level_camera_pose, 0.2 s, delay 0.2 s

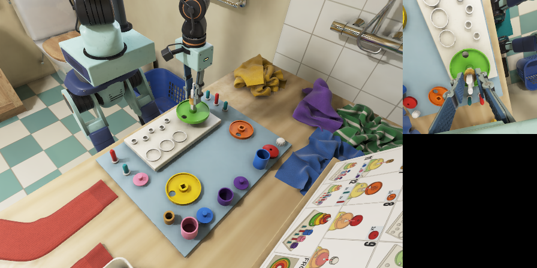R -4 507 636, 1 100 1, -69 0 72, 26. Base. Camera 634, 3 74 68, 100 -4 0
R499627409501600501431500572026 B500500500

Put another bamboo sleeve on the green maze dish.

R499634409500600501431500572002
